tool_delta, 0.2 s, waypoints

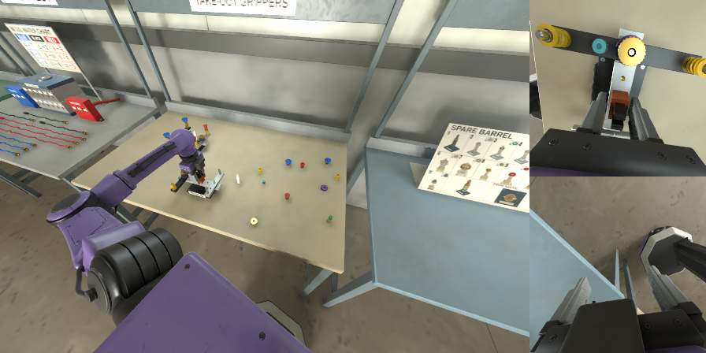R 525 446 -72, 0 100 0, -75 0 -66, 94. L -293 594 518, 0 100 0, 32 0 95, 37. Base. Head 34 48. Camera 668, 0 75 66, 100 0 0

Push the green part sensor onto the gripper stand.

R500500500500499499500 L498501459500500499500 B500500500
